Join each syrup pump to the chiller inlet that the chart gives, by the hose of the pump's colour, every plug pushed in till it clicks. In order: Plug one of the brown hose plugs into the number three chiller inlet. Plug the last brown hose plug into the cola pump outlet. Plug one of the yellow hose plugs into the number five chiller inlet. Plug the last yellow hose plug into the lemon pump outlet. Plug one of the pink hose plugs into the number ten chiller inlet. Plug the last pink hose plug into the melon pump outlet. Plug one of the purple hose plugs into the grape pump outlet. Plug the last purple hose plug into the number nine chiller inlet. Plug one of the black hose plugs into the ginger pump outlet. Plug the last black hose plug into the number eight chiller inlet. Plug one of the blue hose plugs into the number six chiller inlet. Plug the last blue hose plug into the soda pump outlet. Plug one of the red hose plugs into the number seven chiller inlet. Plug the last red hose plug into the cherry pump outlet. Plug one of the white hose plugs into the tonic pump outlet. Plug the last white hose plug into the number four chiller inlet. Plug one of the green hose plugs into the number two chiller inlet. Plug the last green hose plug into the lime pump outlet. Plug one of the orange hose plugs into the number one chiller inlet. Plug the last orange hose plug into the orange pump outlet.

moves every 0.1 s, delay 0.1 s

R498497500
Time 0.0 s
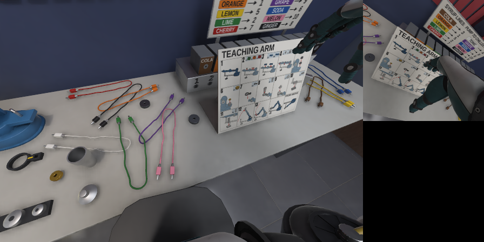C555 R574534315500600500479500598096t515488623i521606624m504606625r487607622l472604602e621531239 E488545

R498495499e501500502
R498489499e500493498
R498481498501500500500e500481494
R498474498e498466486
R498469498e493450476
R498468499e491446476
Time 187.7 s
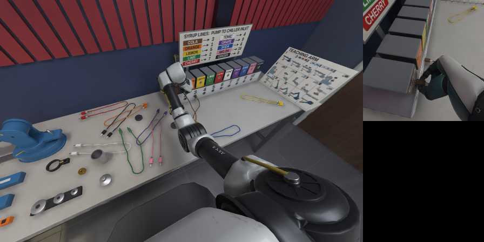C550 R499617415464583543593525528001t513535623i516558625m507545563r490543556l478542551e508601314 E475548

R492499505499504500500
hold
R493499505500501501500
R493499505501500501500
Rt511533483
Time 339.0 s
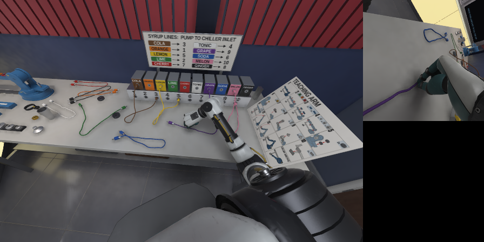C550 R511647362489595530406500465000t514541625i521548625m506545563r490541557l479541552e568620289 E475548

R520502479r500502499
R520502479
R518502481
R513502485
R508502490
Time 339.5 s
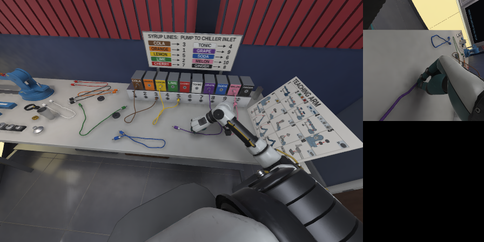C550 R520647353489595530406500465000t513541625i521548625m506545562r490543556l478542551e588610283 E475548

hold
hold
hold
R499499500500500500500
hold
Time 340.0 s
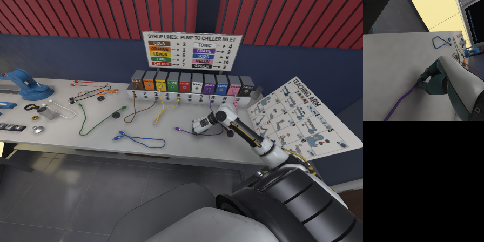C550 R522647351489595530406500465000t513541625i521548625m506545562r490543556l478542551e592606282 E475548

hold
hold
R499499500
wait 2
R499499499
hold
Rt503512496i498489495m500500501
R500501498t502503498i497497498m500499505r500500503l501499503
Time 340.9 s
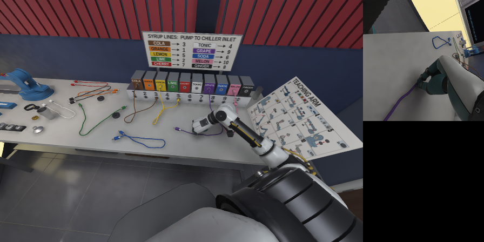C550 R522647351489595530406500465000t513542625i521548625m506545562r490543556l478542551e592606282 E475548

R500502498499500499500t502493499i497509500m500498508r500496505l501498507
Rt503489500i498515501m500500506r500497508l500498505
Rt504488500i498513501m500500506r500499506
R500500500500500500500t503488501m500500502l500500502
Rt503490501m500500502r500500502
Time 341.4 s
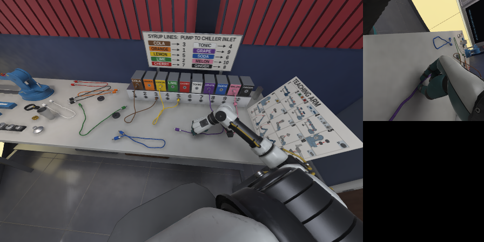C550 R522647350489595529406500465004t514534624i516562626m506544571r490540564l478540557e592607282 E475548

Rm500500502
Rt503493501r500500501l500500501
R500500500
hold
R500499499
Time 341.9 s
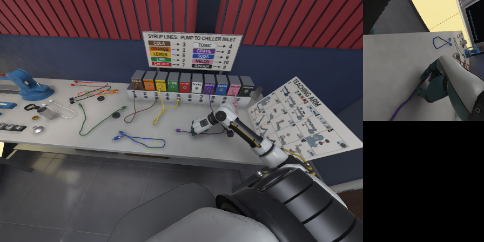C550 R522647350489595529406500465011t515528624i515564626m506544574r490540566l478540559e592607282 E475548

Rt502497502l501499501
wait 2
Rt502499501
hold
R500500500t501496500i499504500
R500495499i500504500
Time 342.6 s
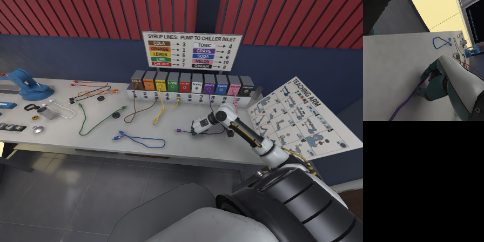C550 R522647350489595529406501465012t516527625i515564626m506544574r490540566l479539560e592606282 E475548

R500487499499500500500t501495500
R499475499
R498467500499502499500t499501499
R495466502496514498500t499503499
R491469504493528498500
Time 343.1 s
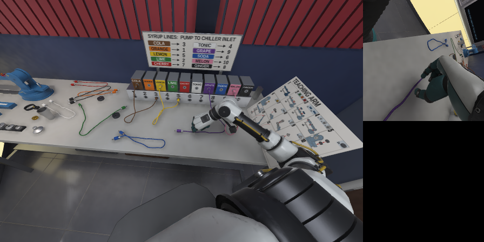C550 R522637350491596528406501467018t516523625i516568626m506544574r490540566l479539560e596599285 E475548

R488472506491536500500
R487472508492538503500
R488472509493539507500
R488472508494538509500
R490474507495534511500
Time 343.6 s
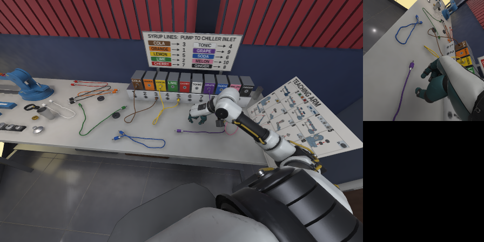C550 R518623353500599516404495528016t515525624i516568626m506544574r490540566l479539560e595600287 E475548

R491478505496529511500
R494487503497518507500
R497494501
R498498500
hold
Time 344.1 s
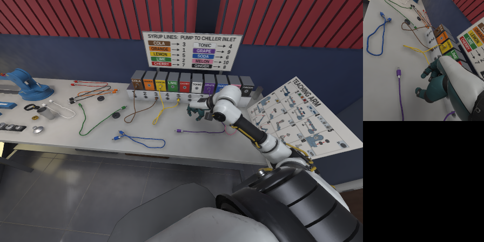C550 R515616355493599512420487559016t515525624i516568626m506544574r490540566l479539560e592603287 E475548

hold
B502503500
B508513500
B516527500
B521537501
